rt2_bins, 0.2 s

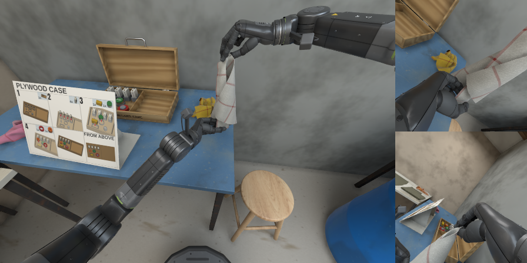R 607 -83 371, 11 63 -77, 14 76 64, 0, tips 15 42 124, 24 47 125, 6 48 126, -10 43 56, -22 42 51. L 548 -90 135, 24 -94 -24, -93 -29 24, 25, tips 15 -27 125, 21 -67 125, 4 -67 126, -12 -67 122, -28 -70 109. Base. Head 0 42. Camera 115 -1 560, 69 0 -73, 0 -100 0

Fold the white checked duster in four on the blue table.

0 128 128 128 128 128 128 255 128 128 128 128 128 128 128 128 128 128 128 128 128 128 128 129 128 130 128 128 128 217 128 125 128 128 131 128 128 131 128 128 131 128 128 130 128 128 128 128 128 128
